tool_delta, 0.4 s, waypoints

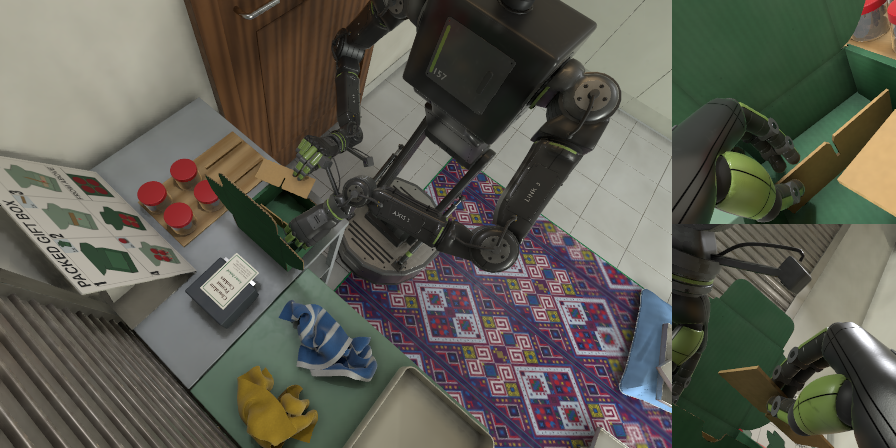R -19 746 455, -67 28 -69, -16 -96 -23, 0, tips 15 41 124, 23 54 125, 7 54 126, -10 41 57, -21 40 52. L -22 814 322, -25 97 5, 79 17 59, 13, tips 15 -33 125, 24 -61 126, 6 -61 126, -10 -41 66, -22 -39 60. Base. Camera 872, 9 91 40, 100 -10 0

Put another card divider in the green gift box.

R499520510532508490500t502515494i499494497m499492496r500502499l500501499 L500500500500500500501i500500500m500499500r500500499l500500500
